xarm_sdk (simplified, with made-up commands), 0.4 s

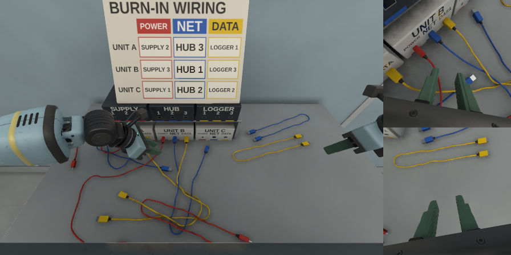R 410 -383 196, 29 11 -95, 34 -94 0, 30. L 490 128 76, 28 -48 -83, -86 -50 0, 28. Base. Head 0 48. Camera 164 0 547, 67 0 -74, 0 -100 0
right.set_servo_cartesian([409.9, -383.3, 195.6, 179.9, -18.2, 20.1])
right.set_gripper_position(232)
left.set_servo_cartesian([490.1, 127.9, 76.1, -179.8, -34.0, -59.8])
left.set_gripper_position(216)
base.move(0.0, 0.0, 0.0)
head.move(0.0, 48.0)

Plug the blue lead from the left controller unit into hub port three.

right.set_servo_cartesian([410.0, -383.3, 195.8, 179.9, -18.2, 20.1])
left.set_servo_cartesian([465.4, 129.8, 74.0, -179.8, -31.1, -85.1])
base.move(0.2, 0.0, 0.0)
